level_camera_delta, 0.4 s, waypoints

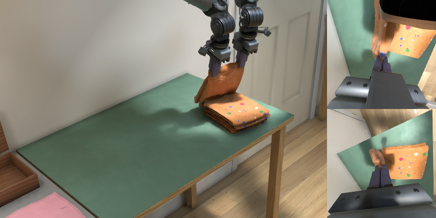R 267 770 1732, -14 97 21, 52 25 -82, 6. L 154 770 1659, -14 97 21, 52 25 -81, 7. Base. Camera 973, -2 49 87, 100 5 0

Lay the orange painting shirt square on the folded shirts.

R559576409536500523498 L558577409535500523498 B500500500
